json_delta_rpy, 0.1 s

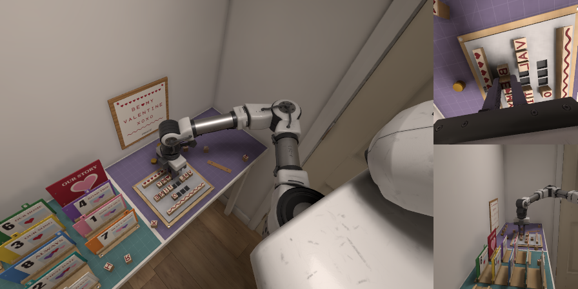R 658 104 46, -1 -1 -100, -96 -26 1, 19. Base. Camera 218 287 780, 50 -43 -75, -52 -85 14

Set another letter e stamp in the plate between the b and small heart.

{"arm": {"position": {"x": -0.1, "y": 0.0, "z": -3.1}, "grip": 0.00}}
